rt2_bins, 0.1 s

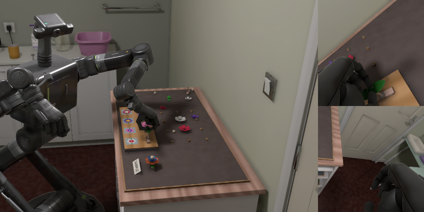R 400 -342 260, 0 1 -100, 100 0 0, 14, tips 17 27 106, 18 67 108, 6 43 74, -10 40 66, -21 39 60. L 500 125 80, 0 0 -100, -78 -63 0, 2, tips 18 -34 106, 19 -58 108, 7 -44 65, -10 -42 58, -22 -41 53. Base. Camera 1199 -1127 893, -41 80 -43, 88 47 2

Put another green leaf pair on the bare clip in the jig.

0 128 128 128 128 128 128 219 128 128 128 128 128 128 128 128 128 128 128 128 128 128 128 128 128 126 130 128 128 255 128 128 128 128 128 128 128 128 128 128 128 128 128 128 128 128 128 128
